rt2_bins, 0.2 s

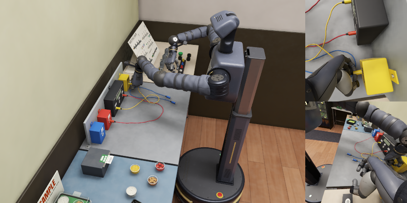R 335 -238 980, -38 15 -91, 37 93 0, 14, tips 17 26 107, 17 68 107, 6 44 74, -10 40 66, -21 39 60. L 639 -137 898, 49 -48 -73, 21 -74 64, 0, tips 14 -38 105, 18 -60 107, 7 -45 63, -10 -42 56, -22 -42 51. Base. Camera 144 1410 1985, 17 -77 -61, -98 -21 0

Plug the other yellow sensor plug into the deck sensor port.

0 128 128 128 128 128 128 217 128 128 128 128 128 128 128 128 128 128 128 128 128 128 128 129 129 128 128 128 128 255 128 128 128 128 128 128 128 128 128 128 128 128 128 128 128 128 128 128
